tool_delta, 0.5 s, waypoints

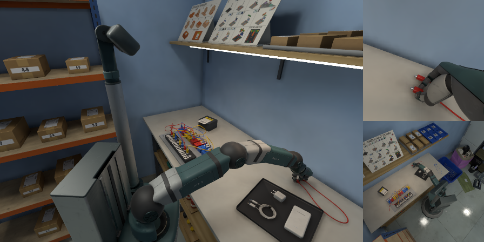R 602 727 715, 0 97 23, 100 -2 6, 1, tips 15 34 124, 17 57 125, 7 44 64. Base. Camera 742, -1 45 89, 100 3 0

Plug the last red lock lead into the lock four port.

R535490457499497490499t501515495i502485494m500501499 B500500500
